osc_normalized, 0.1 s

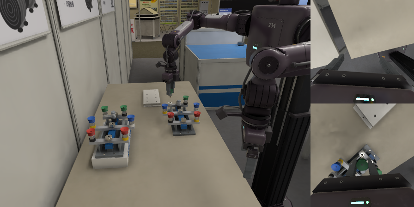R 461 -280 139, 0 0 -100, -75 -66 0, 32. L 436 382 190, 0 0 -100, -52 -86 0, 110. Base. Camera 798 792 609, -20 -88 -44, -97 23 -2

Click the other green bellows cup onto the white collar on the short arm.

[0.000, -0.001, -0.036, 0.000, 0.000, 0.000, 0.97, 0.000, 0.000, 0.000, 0.000, 0.000, 0.000, -1.00, 0.000, 0.000, 0.000]
